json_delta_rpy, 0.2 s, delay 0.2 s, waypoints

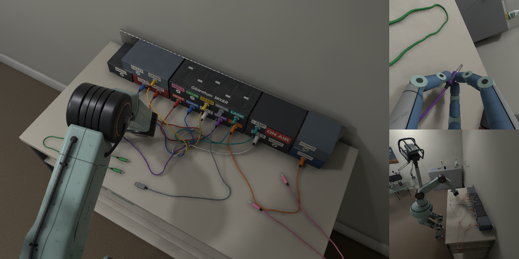R 456 320 51, -2 82 -57, 86 31 41, 10, tips 0 -14 146, 8 5 145, -12 9 146. Base. Camera 63 -262 1046, 46 24 -86, 48 -88 2

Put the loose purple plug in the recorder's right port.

{"arm": {"position": {"x": 9.5, "y": -42.1, "z": 41.4}, "rotation": {"roll": 0.0, "pitch": 0.0, "yaw": -12.6}, "grip": 0.00, "thumb": {"thumb_x": 0.0, "thumb_y": 2.7, "thumb_z": -1.6}, "index": {"index_x": 0.2, "index_y": 0.3, "index_z": 0.2}, "middle": {"middle_x": 2.4, "middle_y": -3.6, "middle_z": -1.4}}, "base": {"forward": 0.0, "left": 0.3, "turn_left": 0.0}}
